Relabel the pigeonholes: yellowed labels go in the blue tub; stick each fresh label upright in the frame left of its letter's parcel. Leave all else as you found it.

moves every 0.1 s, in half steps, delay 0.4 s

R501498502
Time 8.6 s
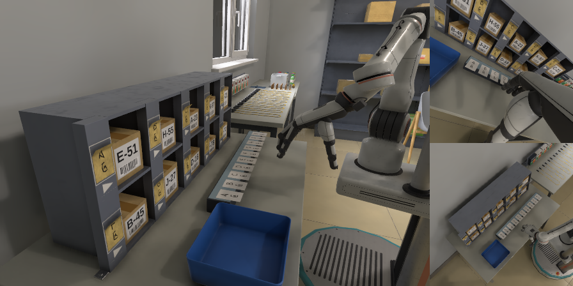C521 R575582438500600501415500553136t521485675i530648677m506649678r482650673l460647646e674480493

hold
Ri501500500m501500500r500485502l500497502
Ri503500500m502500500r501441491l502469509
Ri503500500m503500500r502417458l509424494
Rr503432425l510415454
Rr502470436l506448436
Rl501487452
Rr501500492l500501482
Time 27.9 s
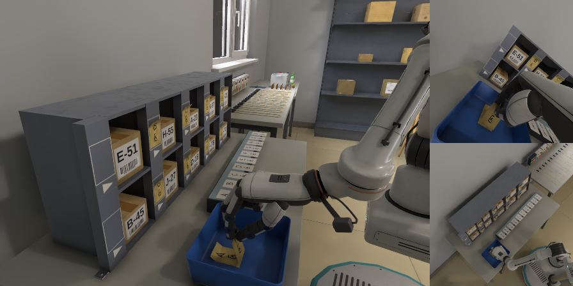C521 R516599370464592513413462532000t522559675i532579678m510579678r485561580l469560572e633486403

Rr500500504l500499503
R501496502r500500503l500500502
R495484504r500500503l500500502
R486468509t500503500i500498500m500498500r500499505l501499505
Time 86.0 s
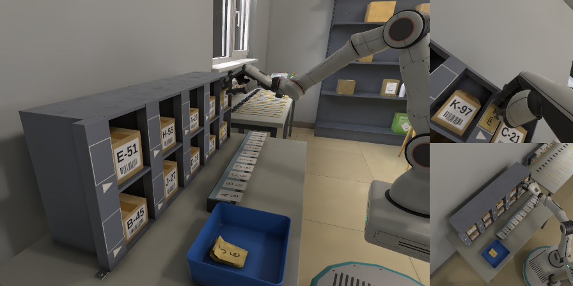C521 R517548541420553529450415518005t521554677i534580678m509580678r486557594l469555585e639487452

Rt502512495i499492497m499493497r500501497l501501497
Rt503525489i497486495m499487494r500500496l501501496
Rt504533484i496482493m499483492r500500496
R504500498r500500496l501501496
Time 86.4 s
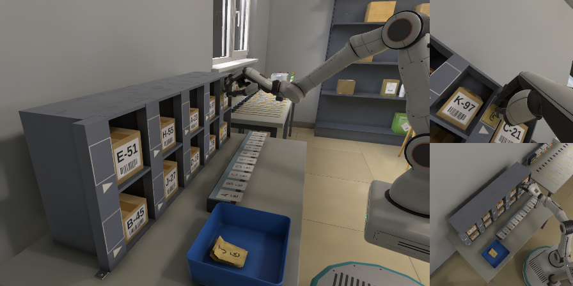C521 R517549541420553529450415518000t521558677i534580678m509580678r486557594l469555585e639487452

R513502494r500500496
R522504490t504530486m498484492r500500496l501501497
R531490481r499501496l500501497
R534486468r499501496l500501497
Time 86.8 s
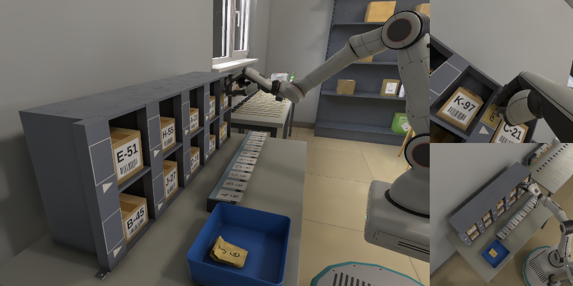C521 R517549541420553529451415518000t522562675i533578677m510578677r486557590l470556581e639487452

R521496443499500498500
R505508422497500495500r500501496l500501497
R496514404497500490500
R493518397497500488500
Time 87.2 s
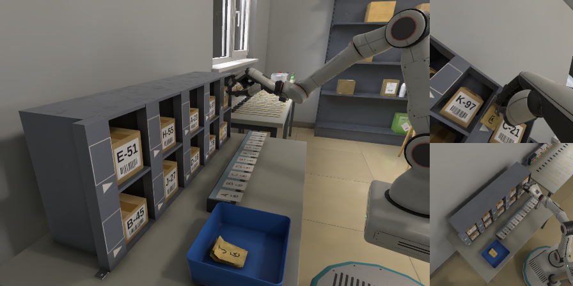C521 R522549538420553529451415519000t522562674i533578677m510577677r486558585l470558576e643485448

R492518395495498489500r500502499l500500499
R493518397495498489500
R492518395494498487500
R490520396494500487500
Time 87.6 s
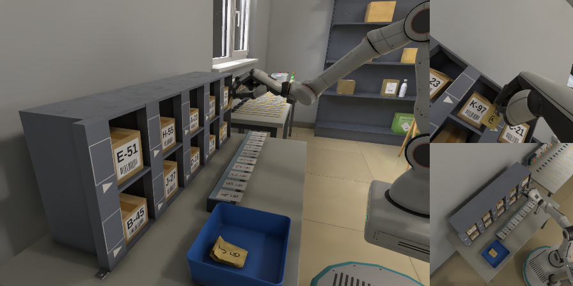C521 R524551521423557528447418520000t522562674i533578677m510577677r486559580l469559573e649481436

R492518400495500489500
R492520395497498488500t503529487r499501499
R492518400497498488500
R490520396494498487500
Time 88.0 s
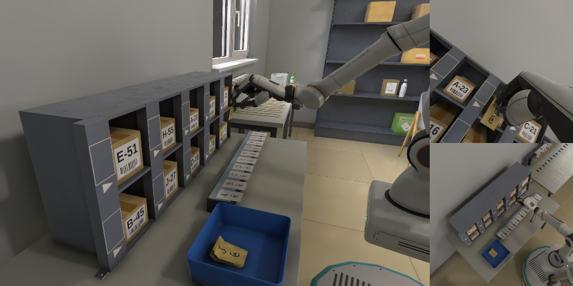C521 R523556498428564526440423523000t522562674i533578677m510577677r486560580l469559572e657479425

R491518398494498487500
R491518398495498489500
R491520398495498489500
R492520395495498489500
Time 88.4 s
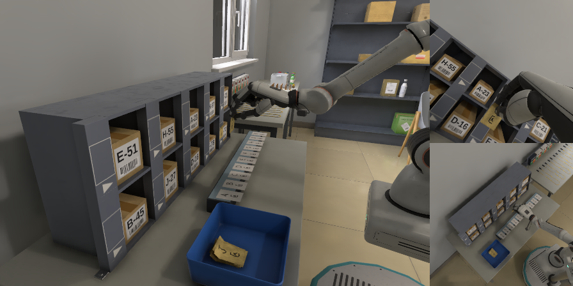C521 R521561475434571525433430525000t522562675i533578677m510577677r485561579l469559572e666479421

R492520400495498489500m498483491
R491520398494500487500
R491520398494500487500
R492520400493498490500
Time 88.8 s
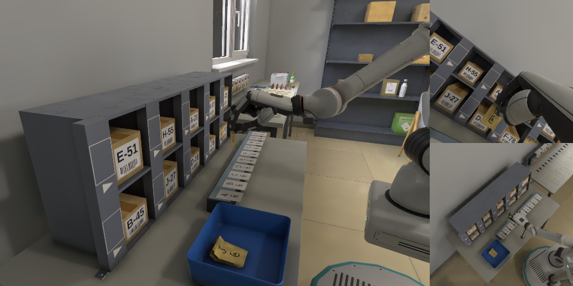C521 R520566451440577522428436527000t522562675i533578677m510577677r485561579l469559572e669480422

R492522400492498488500
R490520401494498487500
R491520398494498487500
R492520400495500489500
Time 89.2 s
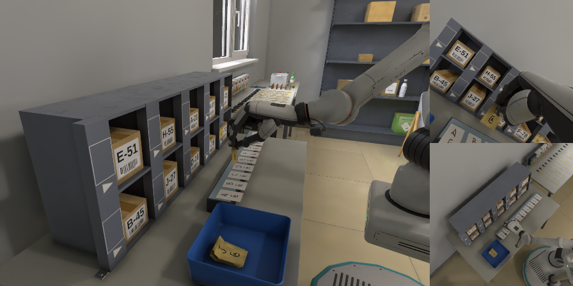C521 R519571428447583520422444529000t522562675i533578677m510577677r485561579l469559572e665479423

R491520398495500489500
R491522398494498487500
R493520401492498488500
R492520406493498490500
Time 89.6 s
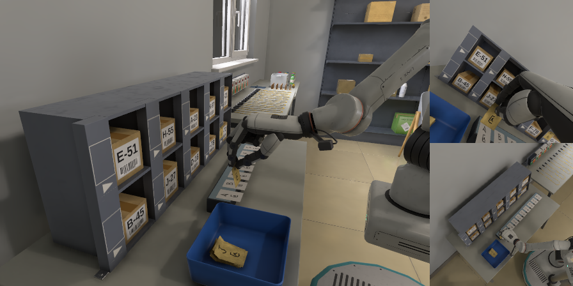C521 R518576405455588517418452530000t522562675i533578677m510577677r485561579l469559572e656479420

R494528423497498493500
R495540438
R496552460
R498558477t502521491i498487495m498487493
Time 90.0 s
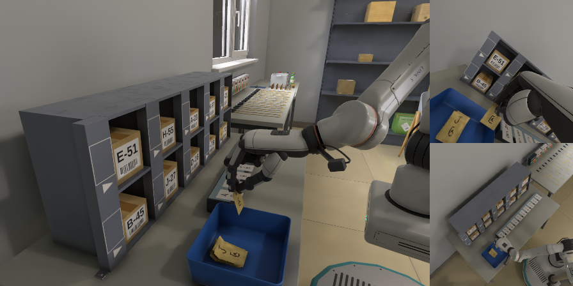C521 R517581383462592514414460532000t522562675i533578677m510577677r485561579l469559572e645481413

R500550491t501507497i499496498m499496498
R502538499t500499500i500501500m500501500
R501520502t500499500i499501500
Rt500499500i500502500m500502500
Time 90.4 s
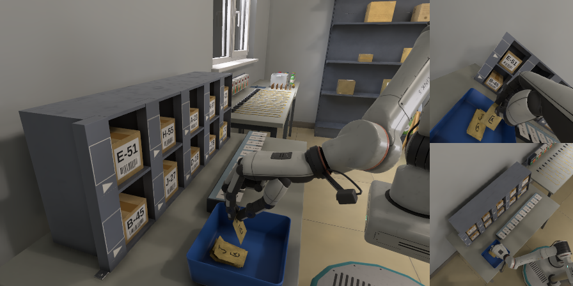C521 R516591370465593514413462532000t522562675i533578677m510577677r485561579l469559572e637484405

R501500502t500498500i500502500m500502500
Rt500493500i500506500m500506500r500499502l500499502
Rt500488501i500508500m500507500
Ri500505500m499505500r500497508l501497507
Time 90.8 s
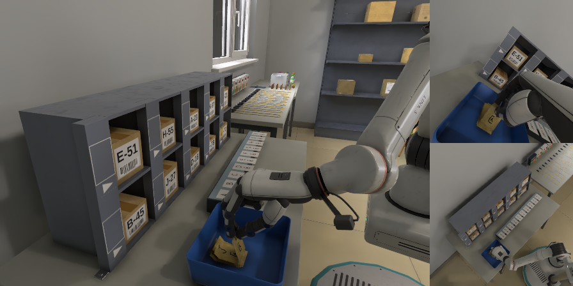C521 R516598369464593513413462532000t522560675i533580678m510579677r485561579l469559572e634486403

Rt500493501r500498506l501499504
Rl501498507
R502498504r500500503l501499506
Rr500500503
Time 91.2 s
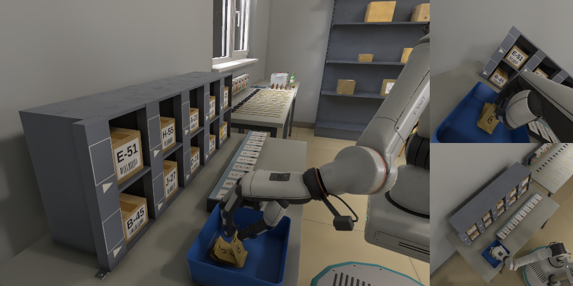C521 R516599369464593513413462532014t522551676i533587678m510586677r486560581l468558574e634486403

R502498504r500500503
Rr500500503l501500501
Rr500500503
hold
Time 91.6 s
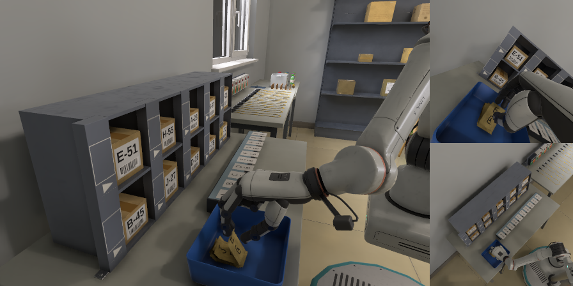C521 R516598370464593513413462532019t522546676i533587678m509587677r486558589l469555583e634486403

Rr500499502
R496490506
R487476515i500501500
R481468538t500504500i500496500m500496500
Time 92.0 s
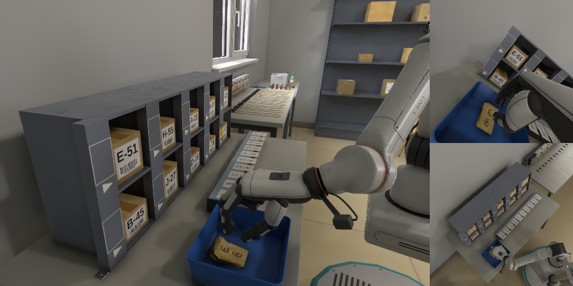C521 R516598370464593513413462532019t522546676i533587678m509587677r486558592l470555584e634486403

R479472563502502504500i500496500
R480480587502502508500m500496500
R482490600503500510500t500503500i500496500m500496500
R485492607503500512500t500503500
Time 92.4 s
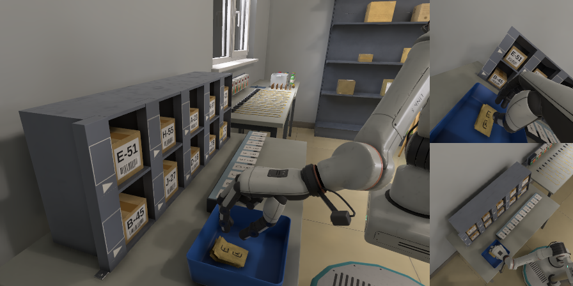C521 R514595372465593513413462531019t522546676i533587678m509587677r486557594l470555584e635485406

R489494607506500513500t500503500i500496500
R496492606506500513500t500508498i499497499m500496499r500501498l500500499
R499492609504502513500t499501500i500499500m500499500r500501500l501500500
R503492607504502513500t500506498i500497499m500497499r500500499l500500499
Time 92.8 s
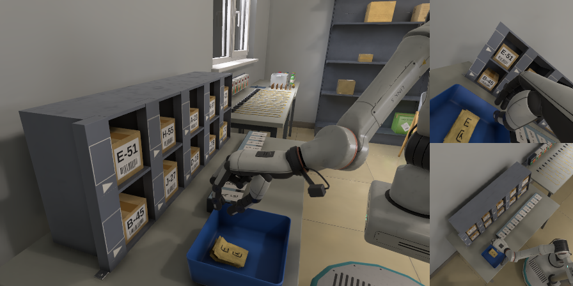C521 R508592391460591514415458531009t522551676i533582678m509581677r486557594l470555584e638483412

R506494608506502513500t501514495i499493498m499494497r500500496l501501497
R507494607506500513500t500501500i500499500m500499500r500499500l501500500
R508492605506500513500t501504499i500498499m500498499r500501498l500500498
R511492610506502513500t500492503i501503501m500504502r500500503l500500502
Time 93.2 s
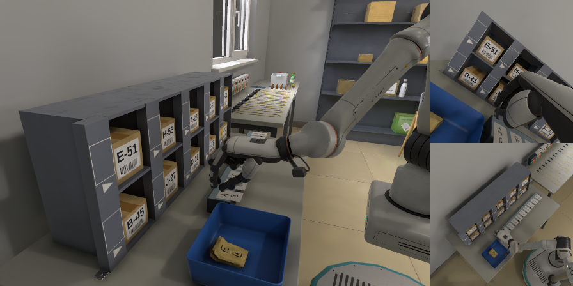C521 R506590415452586517419449530001t521556675i533579677m509578677r486557593l470555584e640482418

R513492609506502513500l500500502
R512494608506500513500
R514494607505500511500
R514494608505502511500
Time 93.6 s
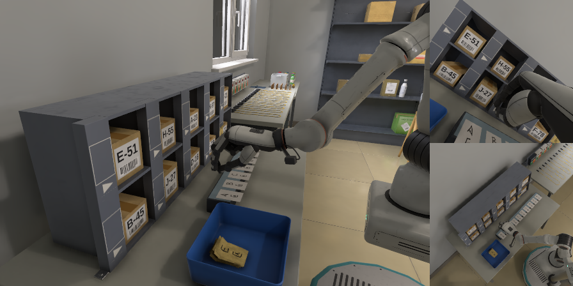C521 R507589439445581520424442528000t522561674i533576677m509576676r486557591l470556582e640482423

R515492606506502513500
R518492607506502513500
R519494609506502513500
R520494606505502511500
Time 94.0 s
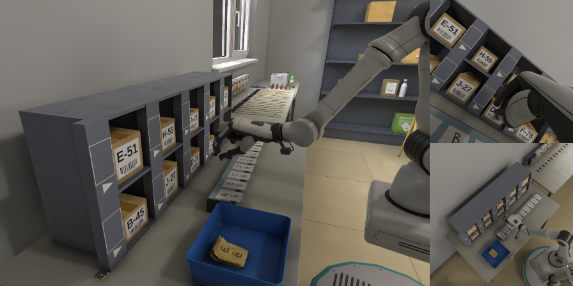C521 R508588463438576522429435526004t522554677i534579678m509579678r486557594l470555585e638483429

R521494603505502511500
R524492606506502513500
R526494605503500512500
R531494605503500512500
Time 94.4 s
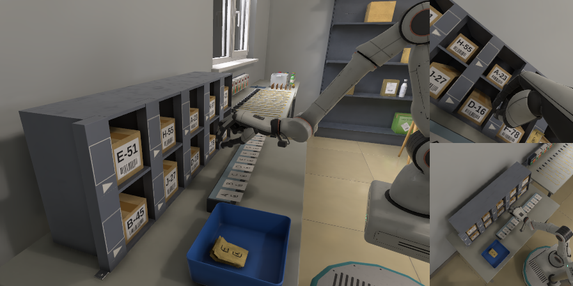C521 R511586486432569525435427524004t522554677i534579678m509579678r486557594l470555585e634485439

R537494600505502511500
R542494597505502511500
R542494591505502511500
R531498578504502509500
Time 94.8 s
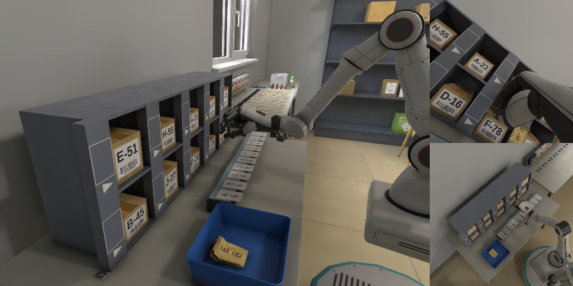C521 R515585510426562526442422522004t522554677i534579678m509579678r486557594l470555585e631490451

R516502566503502505500
R501506548
R487508528
R485506514
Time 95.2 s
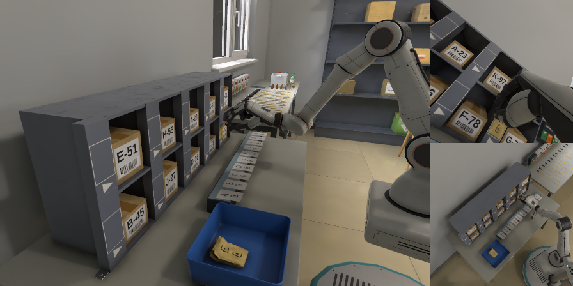C521 R522583531422555528448417519004t522554677i534579678m509579678r486557594l470555585e631495463

R491504504
R499498498501500502500
hold
R500498500
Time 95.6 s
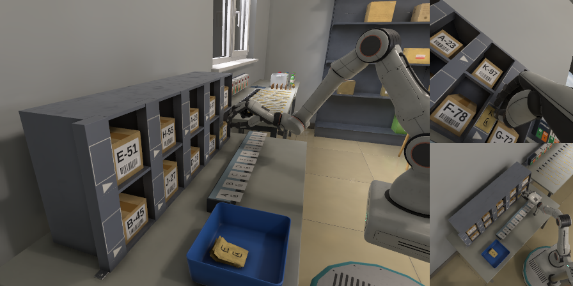C521 R521585541421554529450416519004t522554677i534579678m509579678r486557594l470555585e629499468

hold
hold
hold
hold
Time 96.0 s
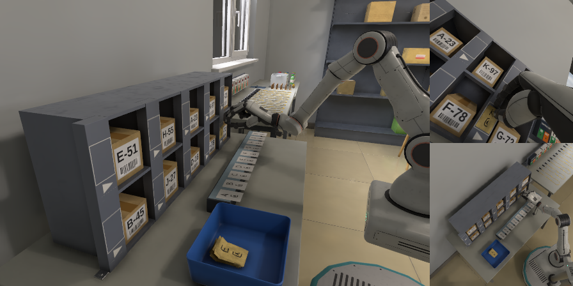C521 R520586541420553529450415519004t522554677i534579678m509579678r486557594l470555585e628499468

R503498496
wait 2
R497498499
R486498502
R475500508
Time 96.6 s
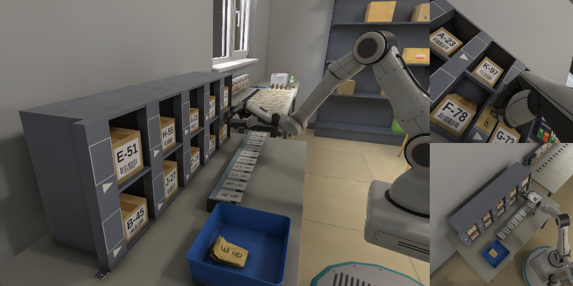C521 R520586541420553529450415519004t522554677i534579678m509579678r486557594l470555585e628499468

R478506506
R491510500
R499512498
R502514499
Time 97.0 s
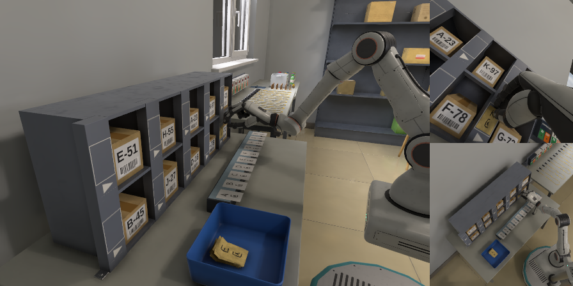C521 R517586542421553529450415519004t522554677i534579678m509579678r486557594l470555585e627500469

R507514497
R511516495
R509518496i499498500m501498500
R505514497t500503500i499499500m500499500
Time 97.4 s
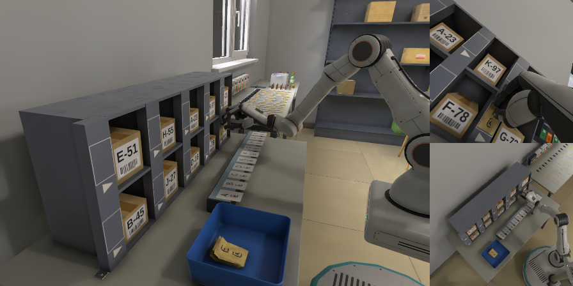C521 R516588542420553529450415518005t522554677i534580678m509580678r486557594l470555585e625502470

R504508498t500506500
R502506499
R500502500t500503499i500497499m500497499
Rt501512495i499491497m500491496r500501497l500500497
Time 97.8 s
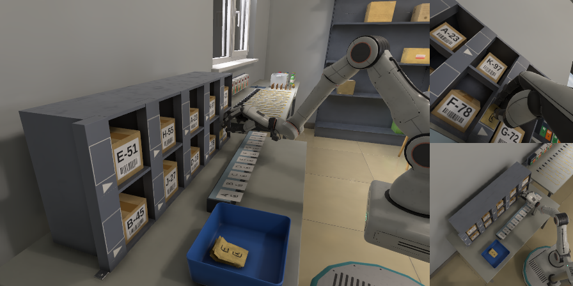C521 R518591541420553529450415518005t522554677i534580679m509580678r486557594l470555585e625503471

Rt503525488i497485494m499485493r500500496l501500496
Rt504534483i496482492m498482490r500500496l501501496
R504500498t504532484m498483491r500500496l501501496
R513502494i496482493r500500496l501501496
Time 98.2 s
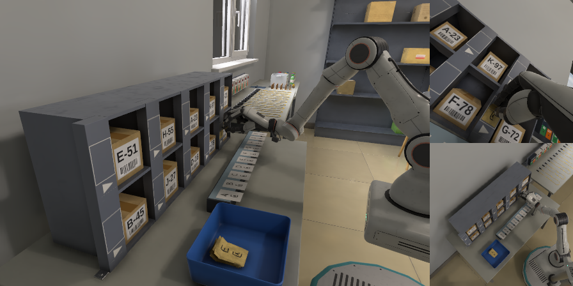C521 R517592541420553529450415518000t522559676i534579678m509579678r486557593l470556584e625504472

R520502490t504529486r500501496
R529486482r500501496l500501497
R533476471502500499500
R522468449501500497500r499501496l500501497
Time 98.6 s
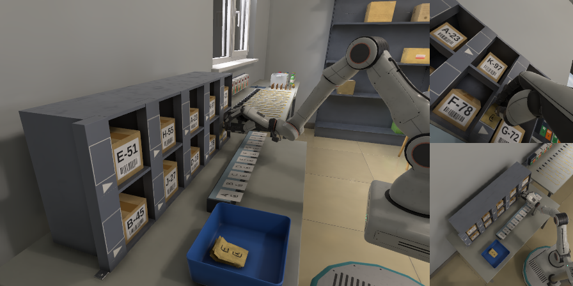C521 R519592541420553529450415519000t521563674i533578677m507577677r486557587l470557578e625503472

R506462426497500495500
R496456409496500491500r499501497l500501498
R493454401497500488500
R491458398497500488500i497482492r500502498l500501499
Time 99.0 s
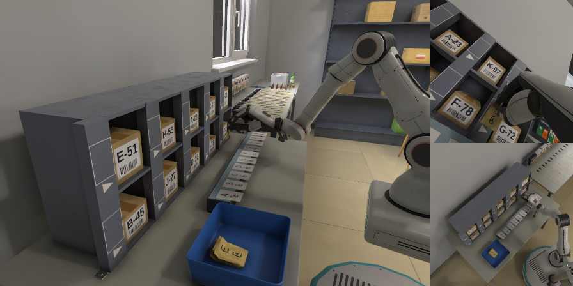C521 R524588535421554529450416518000t521562674i532578678m507577677r486558583l470558575e629498466

R490464396495498489500
R490470396495498489500
R491476398495500489500
R491480393495500489500
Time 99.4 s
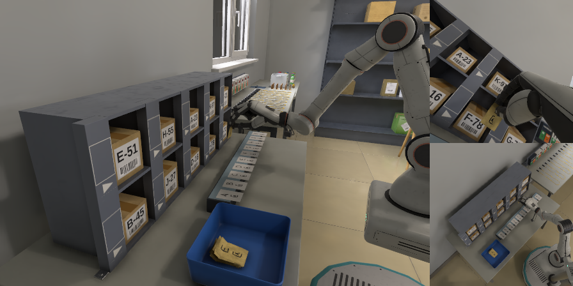C521 R524580514425560529444420521000t521562674i532578678m507577677r486559580l469559573e637486448

R492484395495498489500
R492486395495498489500
R492488395495498489500
R490488396495498489500
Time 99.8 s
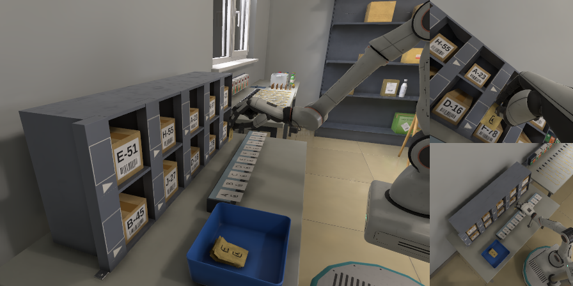C521 R522575491431567527437426524000t521562674i532577678m507577677r486560579l469559572e648481432

R490490396495498489500
R491492398495498489500
R490494396495498489500
R490494396495500489500
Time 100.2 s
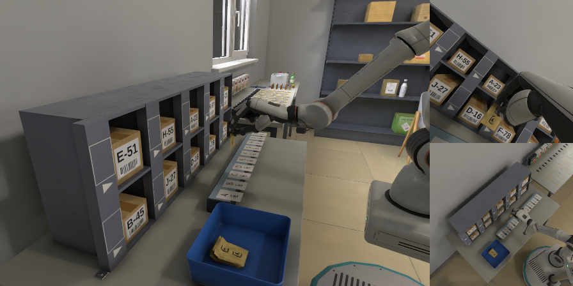C521 R521573467437573524431432526000t521562674i532577678m507577677r486560579l469559572e659479423

R489496394495500489500
R490498396495498489500
R491502398494498487500t504528487i497481492r499501500
R492504395494498487500
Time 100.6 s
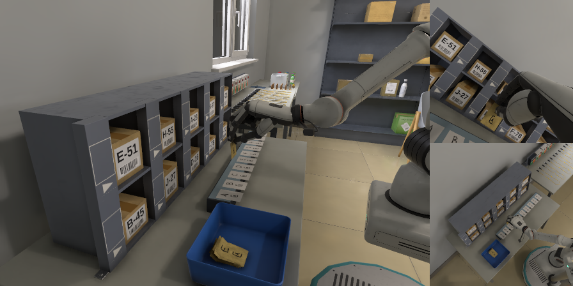C521 R519572443443579522426439528000t521562674i532577678m507577677r486560579l469559572e665479422

R491506398495498489500
R490508401495498489500
R491512398495500489500
R492516400493500490500
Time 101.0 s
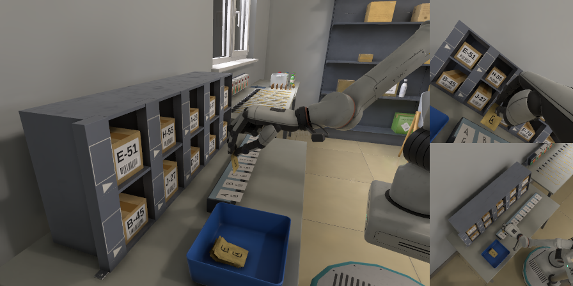C521 R518572419450584519421446529000t521562674i532577678m507577677r485561580l469559572e662479423

R491522402492498488500
R489528403494498487500
R491534407495498489500
R494542423497498493500
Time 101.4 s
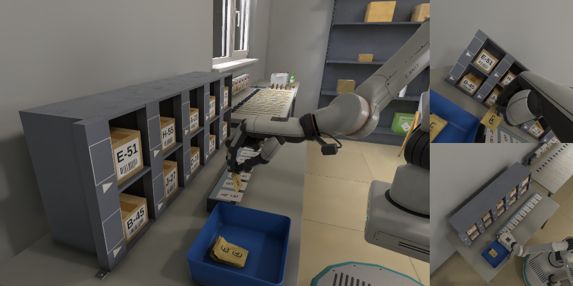C521 R517575396457589517417453531000t521562674i532577678m507577677r485561580l469559572e653480419

R496550440496500495500
R497558461
R499562479t502521491i498485494m500488494
R500554491t501507497i499495498m500496498
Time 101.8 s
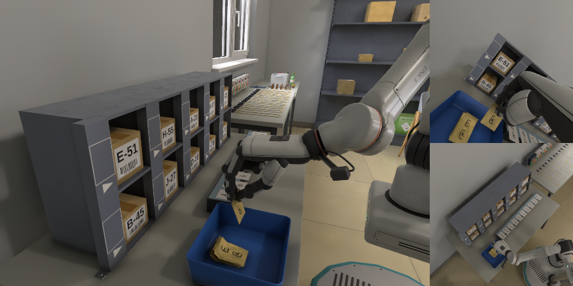C521 R516583376464592515413461532000t521562674i532577678m507577677r485561580l469559572e642482410

R500538500t500499500i500501500m500501500
R502518504t500499500i499502500
R502506504t500499500i500502500m500502500
Rt500498500i500502500m500502500
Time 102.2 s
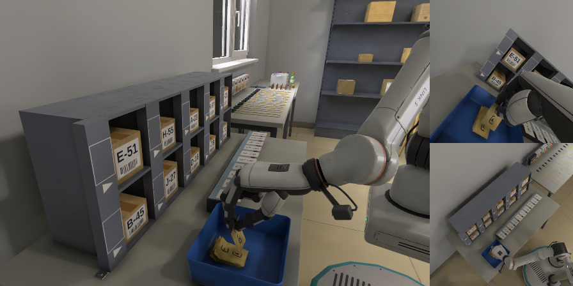C521 R515597370465593514413462533000t521561675i533577678m507577677r485561580l469559572e634486403

Rt500493500i500505500m500506500r500499502l500499502
Rt501489501i501507500m501508500r500500505l500500504
Rt501490501i501505500m501505500r500498505l501497507
Rt500493501r501496506l502496506
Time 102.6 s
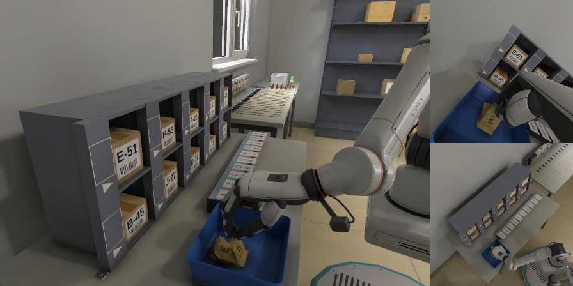C521 R515599370465593513413462532000t521559675i532580678m507580677r485561580l469559572e633486403

Rt500497501m501500500r501497506l501498506
Rt500498501r500498505l501499505
Rl501500503
Rr500500503l501500502
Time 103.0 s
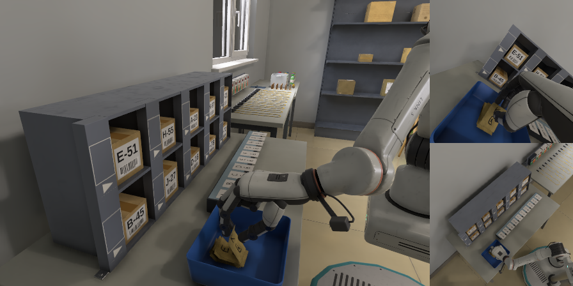C521 R515599370465593513413462532018t521548676i533587678m508587677r486558586l469556579e633486403

hold
Rr500501502l500500501
hold
R499490507
